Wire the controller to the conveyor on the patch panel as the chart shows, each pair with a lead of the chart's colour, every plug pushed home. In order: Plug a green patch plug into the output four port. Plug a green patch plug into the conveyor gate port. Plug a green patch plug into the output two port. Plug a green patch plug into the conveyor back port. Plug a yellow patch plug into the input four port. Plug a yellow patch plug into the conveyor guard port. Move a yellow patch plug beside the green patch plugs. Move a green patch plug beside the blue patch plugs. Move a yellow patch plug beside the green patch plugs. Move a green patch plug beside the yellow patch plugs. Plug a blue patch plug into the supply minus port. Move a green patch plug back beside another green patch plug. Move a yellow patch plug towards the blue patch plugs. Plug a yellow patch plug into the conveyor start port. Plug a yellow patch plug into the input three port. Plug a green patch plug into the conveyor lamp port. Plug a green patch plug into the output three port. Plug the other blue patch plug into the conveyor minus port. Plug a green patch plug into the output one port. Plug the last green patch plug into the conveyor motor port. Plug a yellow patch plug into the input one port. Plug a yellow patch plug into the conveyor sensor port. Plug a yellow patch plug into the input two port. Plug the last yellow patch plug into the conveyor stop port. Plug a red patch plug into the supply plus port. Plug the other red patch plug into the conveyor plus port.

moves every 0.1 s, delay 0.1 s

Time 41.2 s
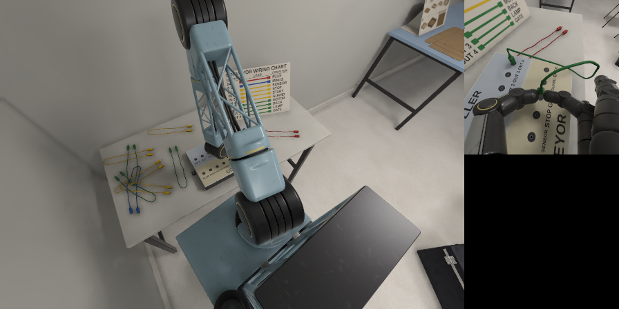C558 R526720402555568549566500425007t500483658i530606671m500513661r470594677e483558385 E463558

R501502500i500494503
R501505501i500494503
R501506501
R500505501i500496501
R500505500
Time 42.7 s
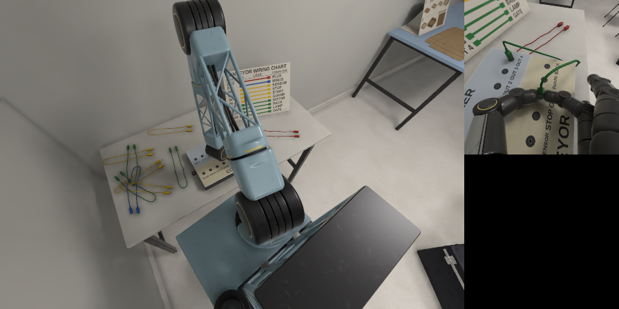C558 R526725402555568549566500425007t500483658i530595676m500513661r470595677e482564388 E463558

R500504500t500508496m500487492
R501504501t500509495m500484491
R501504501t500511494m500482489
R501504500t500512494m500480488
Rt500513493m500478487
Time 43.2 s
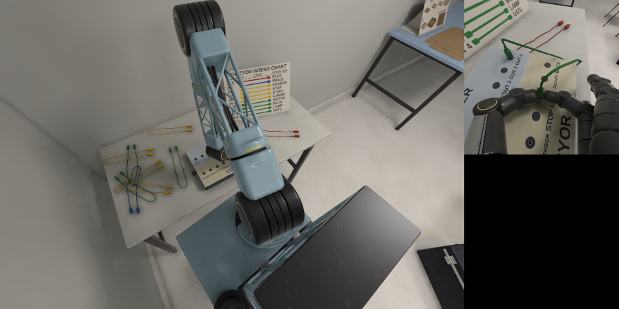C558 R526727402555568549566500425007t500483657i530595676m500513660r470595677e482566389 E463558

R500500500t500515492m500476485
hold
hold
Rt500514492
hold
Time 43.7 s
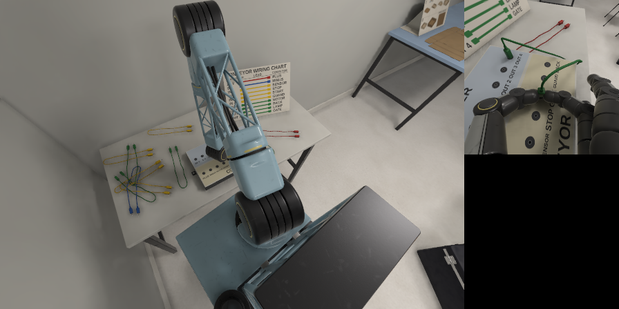C558 R526727402555568549566500425006t500483658i530595676m500513660r470595677e482566389 E463558

hold
R501502501t500513493m500478486r500499500
R501505502t500509495i500497501m500483490r500498500
R501508502t500507497m500486493r500498501
R501510502t500508496i500499501m500484492r500499500
R501510502t500510495i500501500m500482490r500501500
R501510502t500511494m500480488
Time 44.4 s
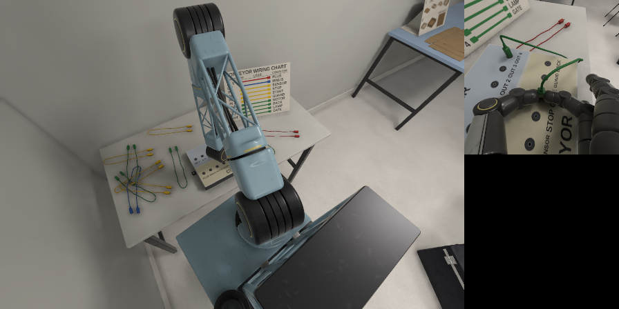C558 R526728403555568549566500425007t500483657i530593677m500513660r470593677e481568391 E463558

R501509502t500513493m500478487
Rt500514493m500476486
Rt500514493
hold
Ri500501499
hold
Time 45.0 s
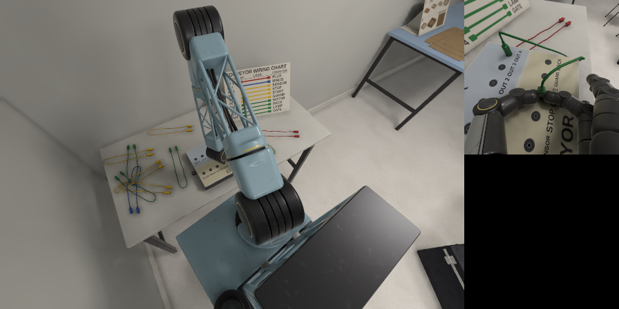C558 R526729403555568549566500425007t500483657i530594676m500513659r470594677e481569391 E463558

Rt500511495i500501500m500481490
R501502502t500504498i500500501m500493497
R501499502t500499500i500499501m500499500
Rm500501500
Rt500499500i500499500
Rt500499500
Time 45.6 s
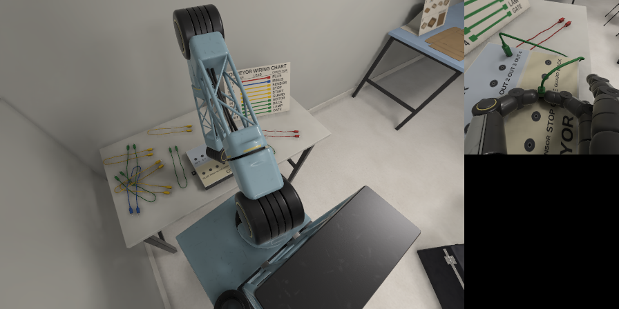C558 R526729403555568549566500425010t500482657i530593677m500515660r470594677e481568390 E463558

Rt500497500m500502500
Rt500494501i500511495m500506500r500510495
Rt500493501i500517491m500507500r500517491
Rt500496501i500517491m500505500r500519489
Rt500499500i500516489m500501500r500516489
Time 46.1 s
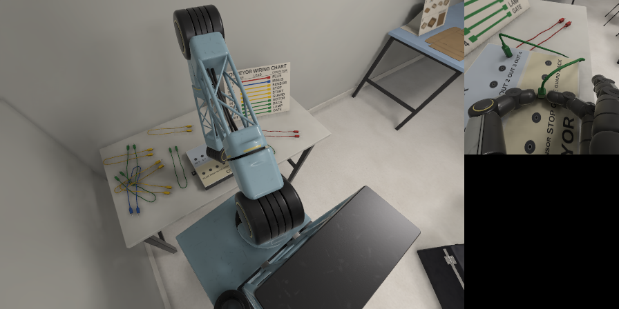C558 R526729403555568549566500425022t500476658i530608670m500521660r470609669e481569390 E463558

Rt500501500i500515489r500513490
R499500500i500512490r500511491
hold
Ri500504497
Rr500502498
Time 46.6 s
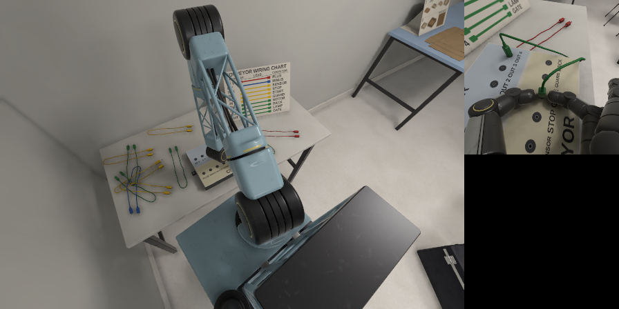C558 R526729403555568549566500425021t500477658i530624657m500521660r470623658e481569390 E463558

Ri500501499
R498494498t500499500m500501500
R494482494
R486469490499501500500e506466482
R477459488e508453473
R471457490498504502500e506448464
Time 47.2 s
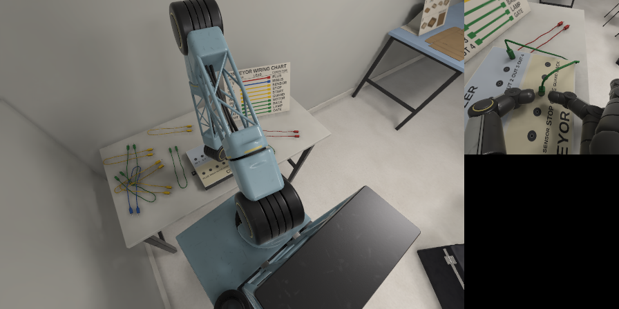C558 R522720400555568548566500425022t500476658i530624657m500522660r470624657e483556383 E463558

R465463493496510504500e506450462
R461470497494514507500e511458467
R461480501493518509500e517469478
R463487504492520511500e522480490
R463493506492522513500e525489500
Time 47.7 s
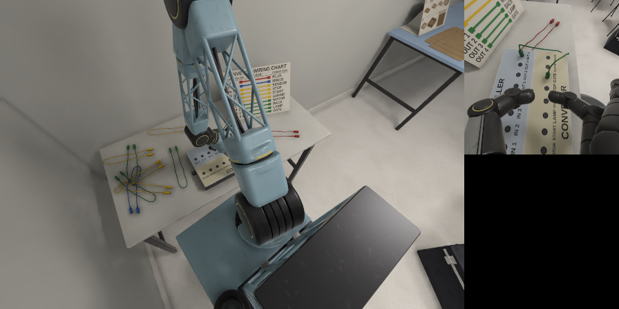C558 R504704397556577530548500412023t500476658i530624657m500522660r470624657e489537369 E463558

R463497507493523514500e527495506
R464500507494524515500e528500510
R464501507495524516500e528502512
R464501507497524516500e527502511
R464501506498524516500
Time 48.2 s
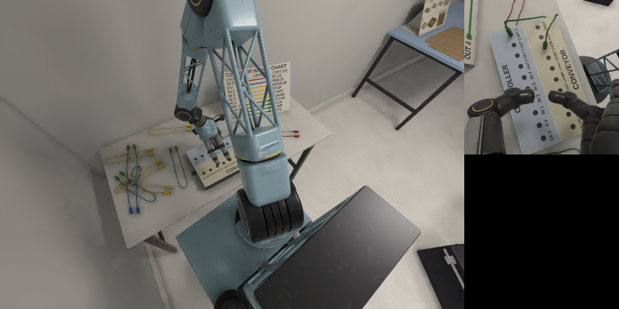C558 R485703400541591502509498400023t500476658i530624657m500522660r470624657e501536373 E463558

R464501506499524517500
R464500506501524517500
R464500505502524516500
R463500504503524516500
R462501505505524516500
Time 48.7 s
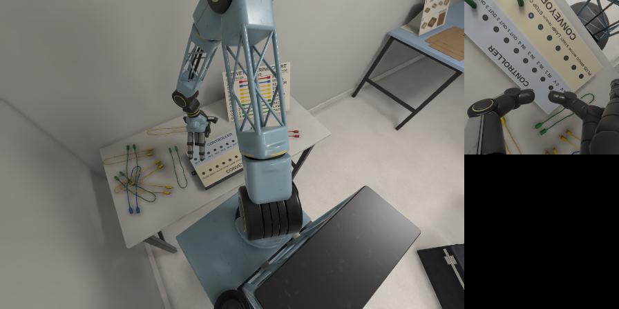C558 R465703402513599491467496406023t500476658i530624657m500522660r470624657e509536375 E463558

R463501505507524515500
R463501504507524514500
R463502502508523514500
R468504502508520512500
R473504502507516509500
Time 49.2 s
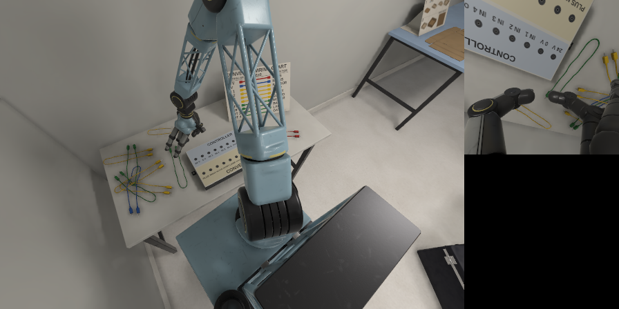C558 R446704404487599504432494427023t500476658i530624657m500522660r470624657e500534370 E463558

R478505502507513507500
R480506502507512506500
R481509501506511505500
R481512500505511504500
R483514501505510504500
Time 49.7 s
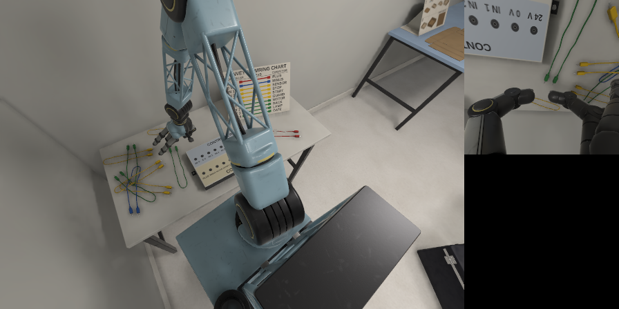C558 R434707405478596518418492443023t500476658i530624657m500522660r470624657e480534362 E463558

R483513501506509503500
R483517500506509503500e453516482
R482533500506509503500e447530490
R483548502505508502500
R488549501504505501500
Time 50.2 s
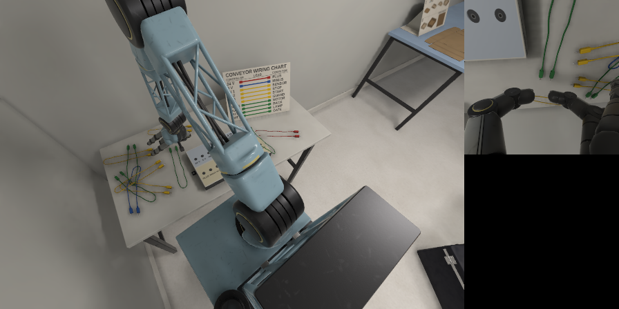C558 R425719406477593530410491457023t500476658i530624657m500522660r470624657e455547357 E463558

R495538500
R500520500
hold
R500501500
hold
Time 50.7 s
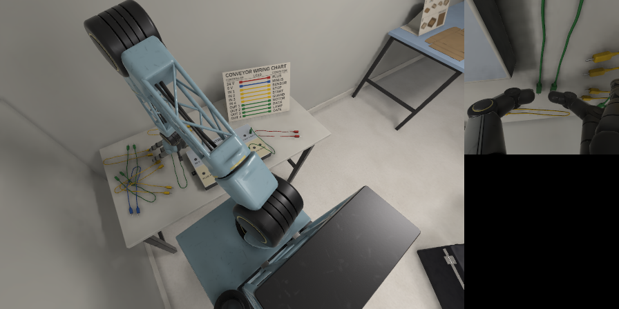C558 R423732406477592533409491460023t500476658i530624657m500522660r470624657e448556357 E463558

hold
hold
R500502499502500501500
R500504499506501503500
R501506499509502504500
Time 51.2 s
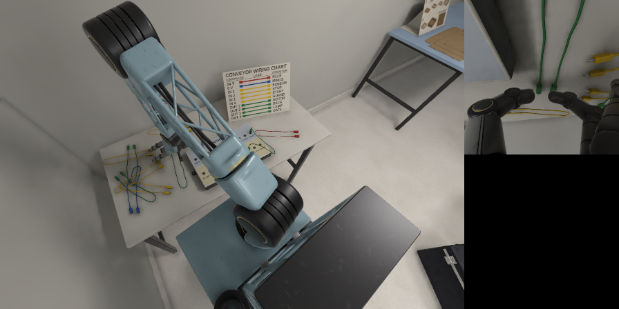C558 R423733406475590536409491460023t500476658i530624657m500522660r470624657e445558356 E463558

R501507499510502504500
R501507500511502504500
R501507500512502504500
R500507499512502505500
R501507499511502505500
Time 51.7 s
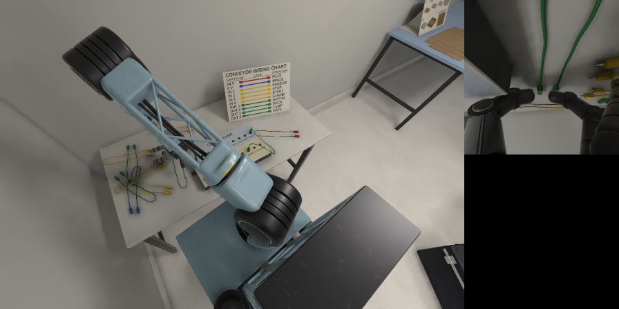C558 R423736406470580553408491461023t500476658i530624657m500522660r470624657e432568348 E463558

R501507500510502504500
R500500500499500500500i500499501
R500500499
Ri500499501
hold
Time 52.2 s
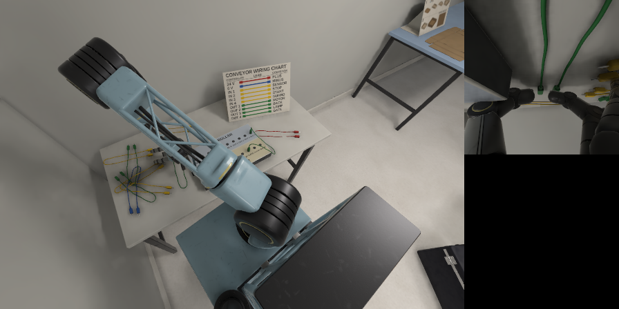C558 R423737406470578555408491461023t500476658i530624657m500522660r470624657e430570346 E463558

hold
hold
hold
R500501501500500500500
R500503503499501499500
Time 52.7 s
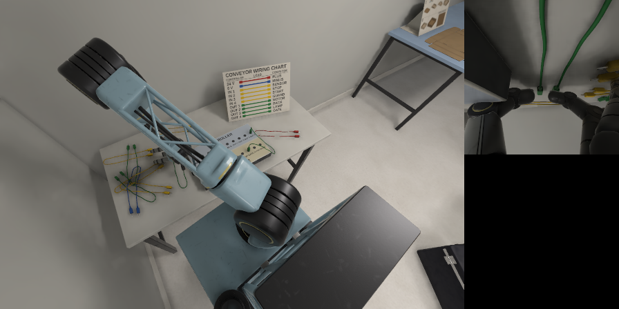C558 R423737407470578555408491461023t500476658i530625657m500522660r470624657e430570347 E463558

R500503505498501498500t500500501
R499504505499501498500
R500506503i500498502
R500507501
R500508501
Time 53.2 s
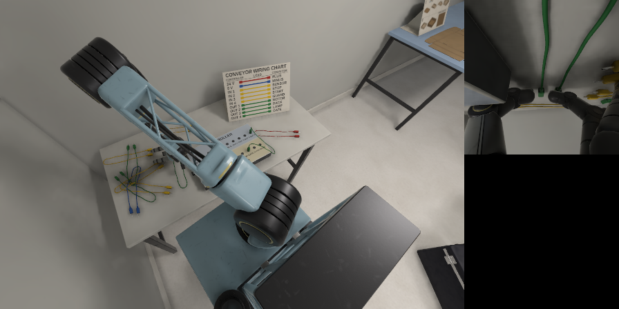C558 R423738408471579553408491462023t500476658i530629653m500522660r470624657e431570349 E463558

R500499500500500499500t500500499i500495505
Ri500494506
R500499500502501498500i500493507
Ri500494506
Ri500495505
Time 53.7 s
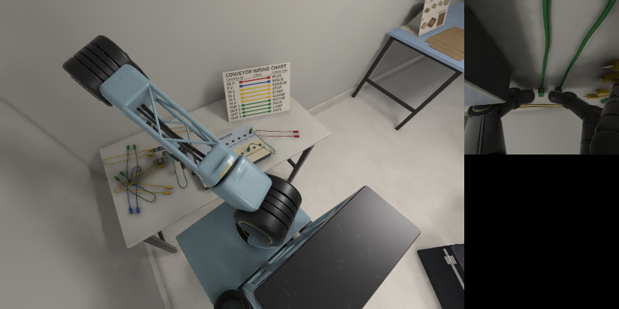C558 R423738408470580553408491462023t500476658i530627655m500522660r470624657e432570349 E463558

Ri500494506
R500503500501501499500
R500505501500501502500
R500507503499501503500
R498507505i500496504
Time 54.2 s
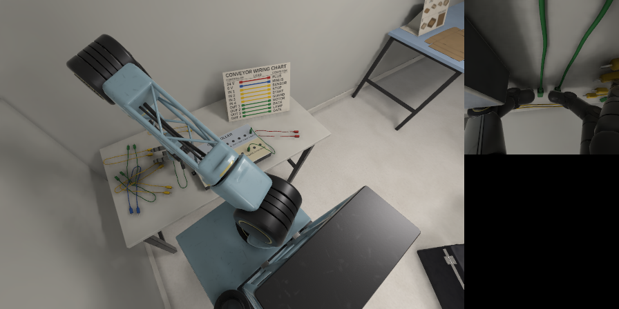C558 R422739408468579552408487462023t500476657i530626656m500522660r470624657e433570352 E463558

R497505506501501499500
R496504509502501497500i500493505
R497504510503501496500t500503500i500497502m500497500
R498503510503500494500t500505500i500499501m500496500
R498503508503500494500i500501499m500496501
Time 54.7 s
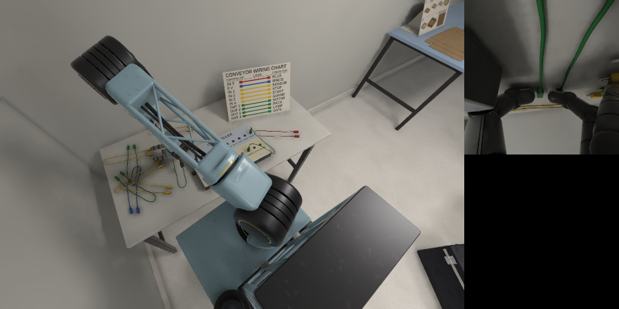C558 R420740413470580553408489463019t500478657i530623658m500519660r470624657e432572352 E463558

R499505505503500495500t500504500m500496500
R500505501503500496500t500503500m500496500
Rt500503500m500495500
Rt500503500
Rt500501499m500497498r500499501
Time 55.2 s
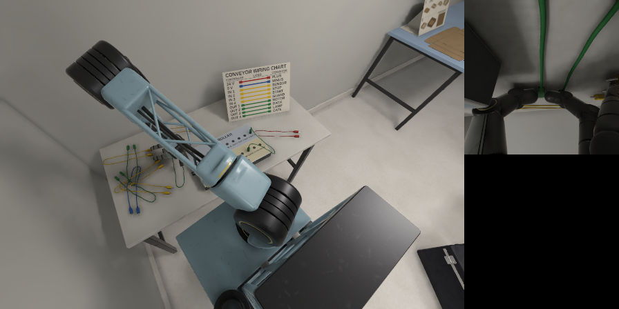C558 R420740414472580553407492464010t500482658i530625657m500515660r470624657e430573350 E463558

Rt500506496i500496503m500489493r500496504
Rt500511493i500493506m500481488r500493506
Rt500512492i500489509m500480487r500492506
Rt500513493i500488510m500479488r500492506
Ri500488510r500492506
